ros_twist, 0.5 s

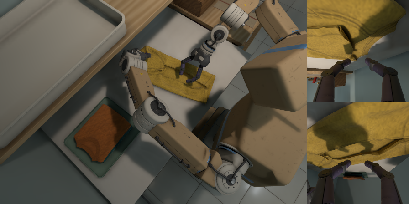R 379 -10 52, 17 61 -77, -97 26 0, 34, tips 0 -25 146, 0 25 147. L 632 16 47, 34 -57 -75, 86 51 0, 34, tips 0 26 146, 0 -25 147. Base. Camera 194 380 826, 27 -24 -93, -78 -63 -6

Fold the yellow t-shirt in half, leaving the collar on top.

right_twist: {linear: {x: 0.136, y: -0.016, z: 0.005}, angular: {x: 0.04, y: -0.01, z: -0.17}}
right_gripper: {position: 0.034}
right_thumb: {thumb_x: 0.000, thumb_y: 0.000, thumb_z: 0.000}
right_index: {index_x: 0.000, index_y: 0.000, index_z: 0.000}
left_twist: {linear: {x: -0.014, y: 0.058, z: 0.016}, angular: {x: -0.01, y: -0.01, z: -0.08}}
left_gripper: {position: 0.034}
left_thumb: {thumb_x: 0.000, thumb_y: 0.000, thumb_z: 0.000}
left_index: {index_x: 0.000, index_y: 0.000, index_z: 0.000}
cmd_vel: {linear: {x: 0.000, y: 0.000}, angular: {z: 0.000}}
